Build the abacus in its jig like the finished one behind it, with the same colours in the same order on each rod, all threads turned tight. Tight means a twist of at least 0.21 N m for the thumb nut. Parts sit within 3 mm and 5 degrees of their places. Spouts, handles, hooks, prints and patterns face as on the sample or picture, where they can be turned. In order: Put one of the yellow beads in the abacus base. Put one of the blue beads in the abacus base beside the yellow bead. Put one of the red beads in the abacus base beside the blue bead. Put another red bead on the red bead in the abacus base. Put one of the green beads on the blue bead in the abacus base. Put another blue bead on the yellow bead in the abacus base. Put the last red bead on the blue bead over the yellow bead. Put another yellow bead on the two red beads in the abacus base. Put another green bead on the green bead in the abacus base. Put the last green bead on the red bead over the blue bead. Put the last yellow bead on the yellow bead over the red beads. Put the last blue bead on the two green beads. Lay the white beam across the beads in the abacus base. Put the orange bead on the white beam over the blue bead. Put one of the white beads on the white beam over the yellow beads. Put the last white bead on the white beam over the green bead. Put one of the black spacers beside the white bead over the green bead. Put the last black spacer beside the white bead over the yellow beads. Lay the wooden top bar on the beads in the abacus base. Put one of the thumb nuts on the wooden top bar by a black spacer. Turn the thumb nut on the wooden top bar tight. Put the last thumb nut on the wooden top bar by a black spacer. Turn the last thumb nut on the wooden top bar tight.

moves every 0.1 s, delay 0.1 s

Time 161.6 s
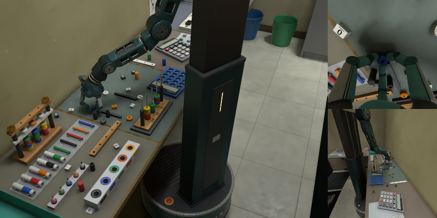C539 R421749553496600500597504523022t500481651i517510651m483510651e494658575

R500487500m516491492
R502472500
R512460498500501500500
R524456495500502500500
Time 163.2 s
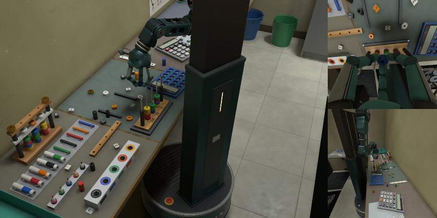C539 R480706547499600500585501553022t500481651i517510651m484509652e540658606

R518506498
hold
R501501499500500499500
hold
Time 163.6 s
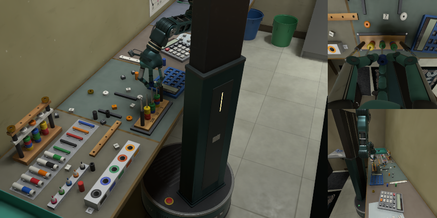C539 R487708546500600500581500558022t500481651i517510651m484509652e539657610

hold
hold
R500505499
R500510498500499500500
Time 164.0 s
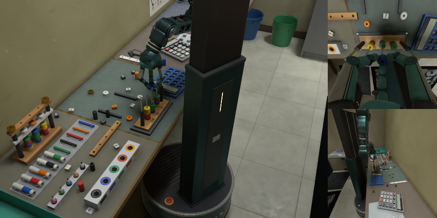C539 R487708546500600500581500558022t500481651i517510651m484509652e539657610

R500512498
R500513499
R500520500
R500529500
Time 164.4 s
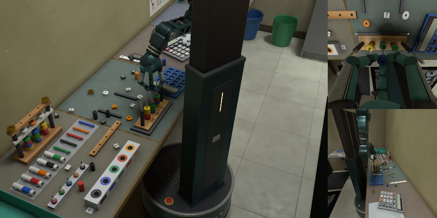C539 R487713546500600500581500559022t500481651i517510651m484509652e539657610

R500535500
R500536500
R500530500
R500522500
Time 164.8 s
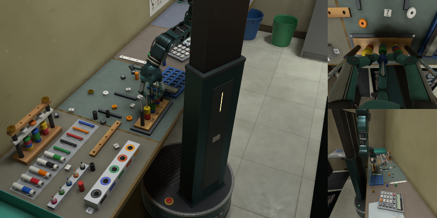C539 R487727546500600500581500559022t500481651i517510651m484510652e538657609

R500511500
R500504500
hold
hold
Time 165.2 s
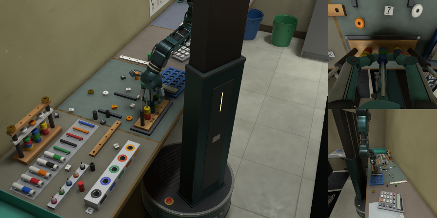C539 R487732546500600500581500559022t500481651i517510651m484510652e538658609

Rt500506497i492495496m508495496
Rt500501500i499500500m501500500
Rt500499500i501500500m499500500
Rt500498500i501501500m499501500
Rt500498500i502501500m498501500
Rt500497500i502501500
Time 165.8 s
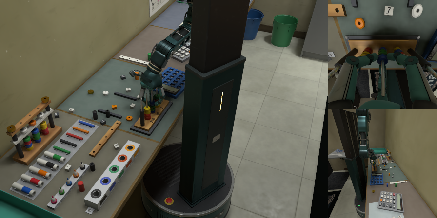C539 R487731546500600500581500559026t500479652i519511652m482511652e538657609

Rt500491500i508504500m492505500
Rt500490500i508505500m491505500
Rt500491500m492505500
Ri504503500
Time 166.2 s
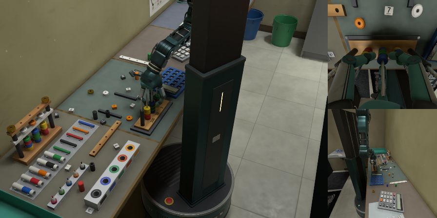C539 R487731546500600500581500559043t500470652i526515652m475515652e538657609

hold
hold
hold
hold
R500493500
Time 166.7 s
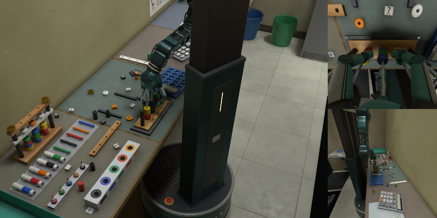C539 R487731546500600500581500559049t500467652i528516652m472516652e538657609

R500480500
R500464500
R500451500
R499448504501503500500
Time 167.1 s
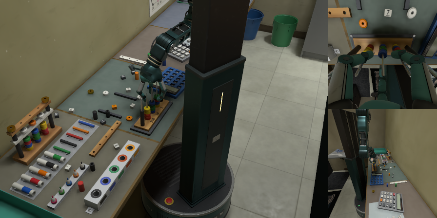C539 R487718546500600500581500559049t500467652i528516652m472516652e539657610

R497454511501508500500
R494467519500513500500
R492482525500517499500
R491494528500520499500
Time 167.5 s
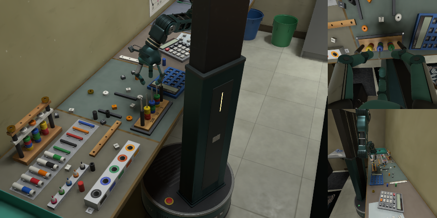C539 R485704552500600500589500545049t500467652i528516652m472516652e543656610

R491499529501520500500
R490501529501520501500
R491502529501520500500
R491503529500520500500
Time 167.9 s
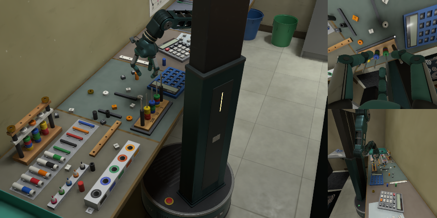C539 R481704564500600500598500518049t500467652i528516652m472516652e551654606

R490503530500520500500
R490503530501520500500
R491503529501520500500
R491503529501520501500
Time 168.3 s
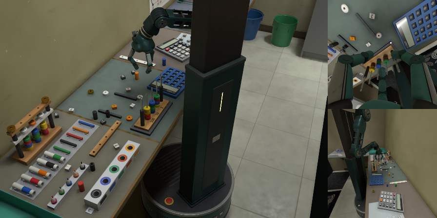C539 R477705576501600499599499489049t500467652i528516652m472516652e556654597

R490503529501520501500
R490503529501520500500
R491504529500520500500
R492504529500520500500
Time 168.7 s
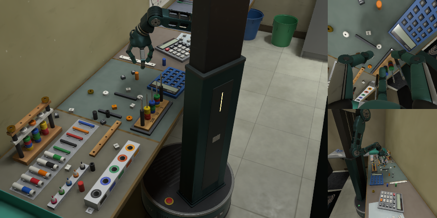C539 R473707588500600499592499461049t500467652i528516652m472516652e555656587

R492505529501520500500
R492505529501520500500
R493506530501520500500
R494506531500520500500
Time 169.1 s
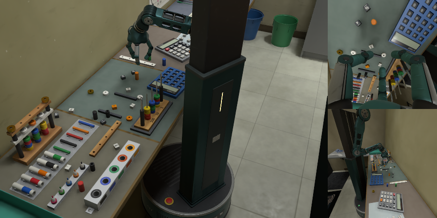C539 R470709600500600499577500437049t500467652i528516652m472516652e549658580

R494507531501520500500
R494507532501521500500
R495508532501520500500
R496509532500520500500
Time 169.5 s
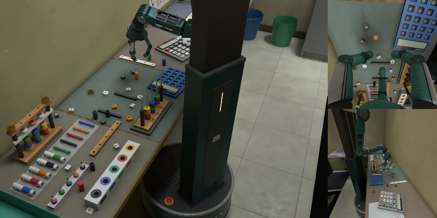C539 R468712613500600499556500417049t500467652i528516652m472516652e540660578

R496510532500520500500
R496510532501520500500
R495510532501520500500
R495511532501520499500
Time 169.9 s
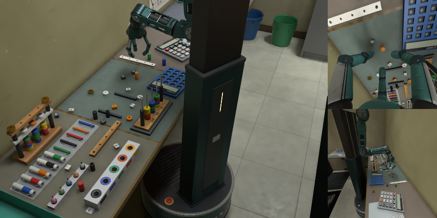C539 R466716626500600499530499405049t500467652i528516652m472516652e530662580

R496511532501520499500
R496512532501520500500
R496513532500520500500
R496514532500520500500
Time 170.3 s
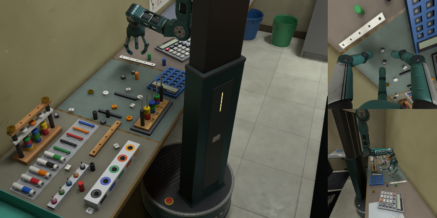C539 R464721640500600499501499400049t500467652i528516652m472516652e519663586

R496515532501520500500
R496516532501520500500
R496518532500520500500
R496521529500518500500
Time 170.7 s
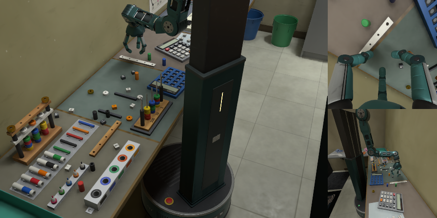C539 R462728653500600499473499404049t500467652i528516652m472516652e508661595

R497524524501515500500
R498520515501510500500
R499510506
R500502501
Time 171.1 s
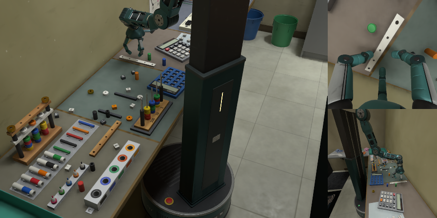C539 R461736660500600500458499409049t500467652i528516652m472516652e501659602

hold
hold
hold
hold
R499511499500500499500
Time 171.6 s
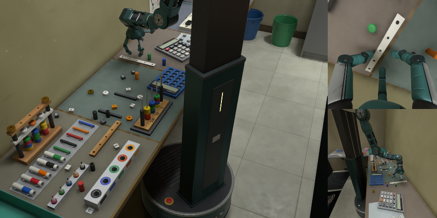C539 R461736660500600500459500409049t500467652i528516652m472516652e501659602

R499521498
R499525498
R499523499
R499521500
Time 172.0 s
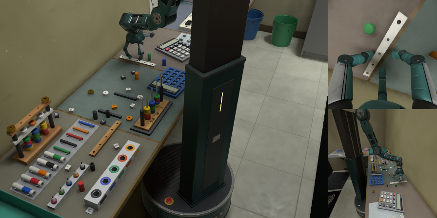C539 R461744659500600500459500409049t500467652i528516652m472516652e498657605

R500518500
R500510500500499500500
R500503500
Ri500500501m499501501
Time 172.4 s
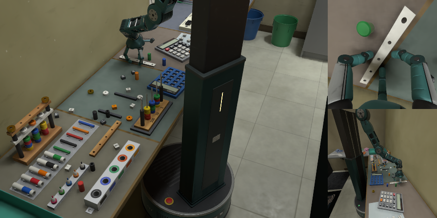C539 R461749659500600500459500409049t500467652i528516652m472516652e495656607

hold
Rt500502501i499499501m501499501
Rt500507500i494497500m506497500
Rt500511500i490494500m509495500
Rt500502499i496498499m504498499
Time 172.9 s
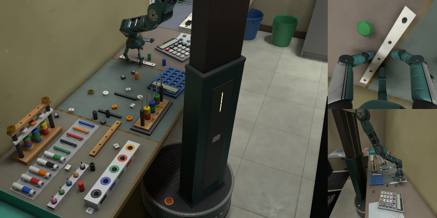C539 R461749659500600500459500409043t500471652i526515653m474515652e495656607

Rt500506498i491495497m509495497
Rt500510495i486492493m514492493
Rt500514495i483490492m517490492
Ri487492494m513492494
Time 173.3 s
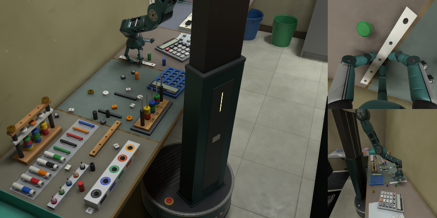C539 R461749659501600500459500409028t500474651i518510650m482510650e495656607

hold
Ri489494495m511494495
hold
R500499501
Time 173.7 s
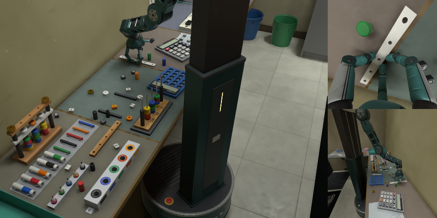C539 R461749659501600500459500409025t500473652i515509650m485509650e495656607

R500488501
R500474499
R502462490500496500500
R505457479500492500500
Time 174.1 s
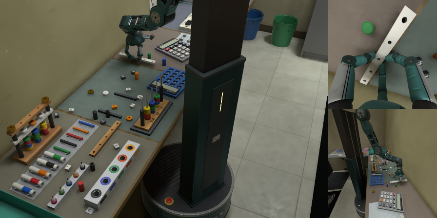C539 R461740658501600500461500408024t500473652i514508649m486508649e501658602

R509460467500487500500
R510465458500482500500
R512473452500480500500
R512477451500480500500
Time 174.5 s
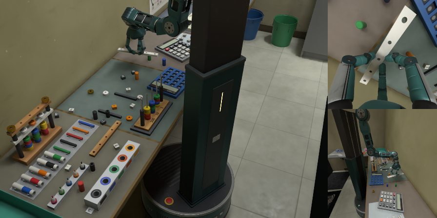C539 R465726643500600501482501402024t500473652i514508649m486508649e516663588

R512481450499480500500
R511484450499479501500
R512486449500479501500
R512487449500480501500
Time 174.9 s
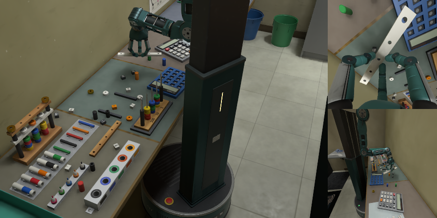C539 R470718622499600501511501401024t500473652i514508649m486508649e534662579

R512488449500480501500
R512488450500480501500
R512488450500480501500
R512488449500480501500
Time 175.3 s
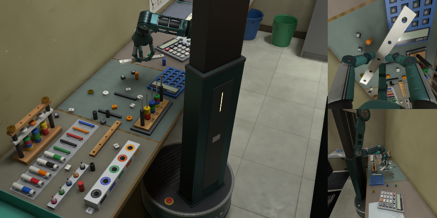C539 R475713602498600502538503408024t500473652i514508649m486508649e549658584

R511489449500480501500
R511489449500480501500
R511488449501480500500
R511488448501479500500
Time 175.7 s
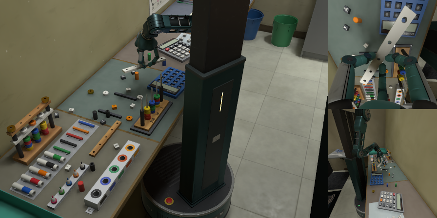C539 R481708581496600503563505422024t500473652i514508649m486508649e548656603

R511488448500480500500
R511489448500480500500
R512490447500480500500
R512492447501480499500
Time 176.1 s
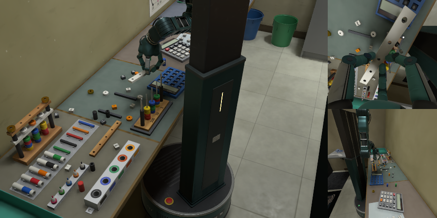C539 R485703560494600503582507443024t500473652i514508649m486508649e532659607

R511499454501483499500
R509506464500488499500
R506507480
R503503492499498500500
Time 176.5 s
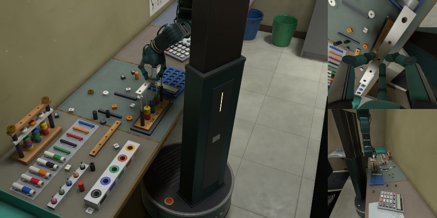C539 R489704545494600503591507459024t500473652i514508649m486508649e525661599

hold
hold
hold
hold
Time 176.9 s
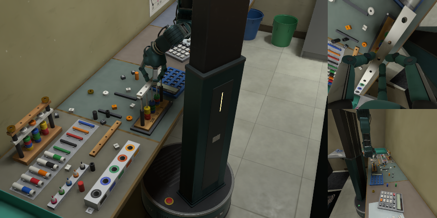C539 R490704545494600503591507459024t500473652i514508649m486508649e525661599

hold
hold
hold
R500502500501499498500
R500504499501498498500
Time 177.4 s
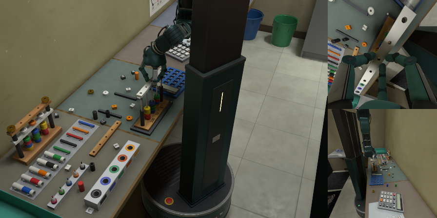C539 R490704545494600503591506459024t500473652i514508649m486508649e525661599

R499504498501498498500
R499503499
R500503500500500500500
R501504500
